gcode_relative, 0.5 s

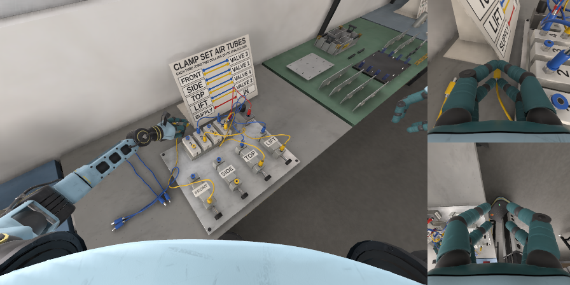R 444 -546 286, -8 12 -99, -83 -56 0, 25, tips 19 -20 131, 19 21 131, -19 20 131, -19 -21 131. L 595 153 55, 67 -56 -49, -65 -76 0, 0, tips 19 4 132, 19 -6 133, -19 -11 132, -19 4 132. Base. Head 2 57. Camera 123 0 655, 54 2 -84, 3 -100 0

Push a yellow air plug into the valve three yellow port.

T1 G91 G1 X0.0 Y0.0 Z0.0 A0.0 B0.0 C0.0 S24.6
T2 G91 G1 X-1.1 Y-3.8 Z61.7 A0.6 B0.3 C0.8 S0.0
